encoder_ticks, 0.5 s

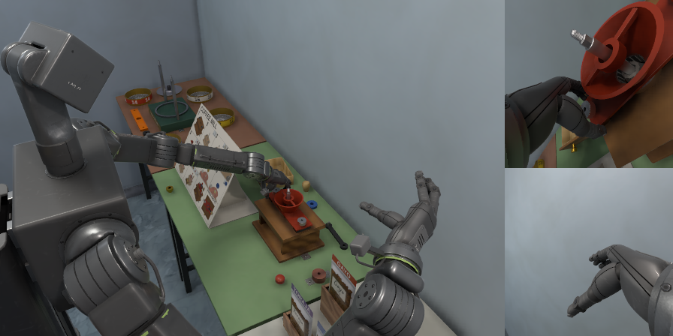R joints 25 38 19 109 98 -54 34, 523 -288 620, 26 96 -6, 89 -21 41, 81, tips 13 -10 103, 18 89 104, 3 90 105, -11 90 102, -24 88 86. L joints 47 37 -63 57 26 -43 32, 636 362 124, 0 30 -95, -100 -1 0, 60, tips 15 -5 105, 21 -77 105, 6 -77 105, -9 -36 47, -18 -35 42. Torso joints 865. Base. Camera 111 -697 1058, 32 76 -57, 91 -41 -5
2328,2476,2265,3286,3160,1432,2438,81,13,-10,103,18,89,104,3,90,105,-11,90,102,-24,88,86,2584,2467,1326,2693,2347,1557,2414,60,15,-5,105,21,-77,105,6,-77,105,-9,-36,47,-18,-35,42,865,0,0,2048

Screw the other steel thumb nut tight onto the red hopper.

2328,2476,2264,3285,3160,1432,2438,81,13,-10,103,18,89,104,3,90,105,-11,90,102,-24,88,86,2590,2450,1348,2707,2297,1463,2515,4,15,-43,96,18,-55,103,5,-56,102,-9,-34,51,-18,-33,46,865,0,0,2048
